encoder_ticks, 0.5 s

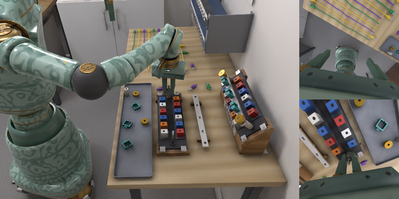R joints 98 49 -83 83 121 -111 11, 591 -323 55, 0 0 -100, -86 51 0, 15. L joints 136 21 -99 101 -94 105 -136, 457 48 228, 0 0 -100, 0 -100 0, 110. Torso joints 206. Camera 360 -968 625, 18 72 -67, 96 -27 -4
3161,2607,1103,2995,3429,781,2170,15,3596,2283,921,3202,978,3248,504,110,206

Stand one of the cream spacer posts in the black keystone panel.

3163,2604,1101,2989,3438,774,2171,30,3596,2283,921,3202,978,3248,504,110,205
